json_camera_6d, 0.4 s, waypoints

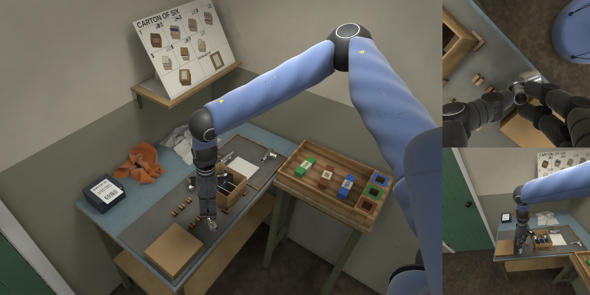R -46 214 1029, 1 79 62, 8 61 -79, 7, tips 0 -14 176, 15 19 178, -15 12 177. Base. Camera 988, 0 -75 -67
{"arm": {"position": [-0.046, 0.214, 1.029], "rotation": [0.997, -0.054, 0.055, 0.076, 0.614, -0.786], "gripper": 0.007, "thumb": [0.000, -0.014, 0.176], "index": [0.015, 0.019, 0.178], "middle": [-0.015, 0.012, 0.177]}, "base": [0.000, 0.000, 0.000]}

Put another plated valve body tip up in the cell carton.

{"arm": {"position": [-0.018, 0.124, 1.030], "rotation": [0.979, -0.142, 0.148, 0.204, 0.601, -0.773], "gripper": 0.000, "thumb": [0.000, -0.002, 0.170], "index": [0.015, 0.005, 0.173], "middle": [-0.015, 0.007, 0.175]}, "base": [0.000, 0.000, 0.000]}
